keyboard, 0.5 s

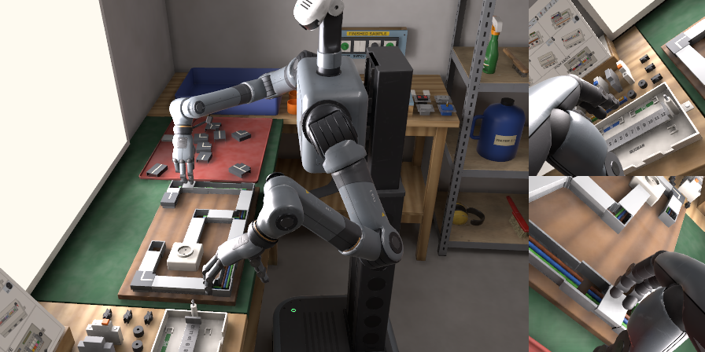R -292 970 1548, 0 99 13, -6 13 -99, 56, tips 17 12 123, 27 86 126, 6 83 125, -13 40 67. L -88 815 856, 0 100 0, 100 0 0, 96, tips 17 13 122, 29 -106 123, 6 -107 125, -18 -107 121. Base. Camera 1839, -2 54 84, 100 4 0

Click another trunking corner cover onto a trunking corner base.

R> r15 w10 e1 z16 thumb 0 -10 0 index 1 7 0 middle 0 9 0
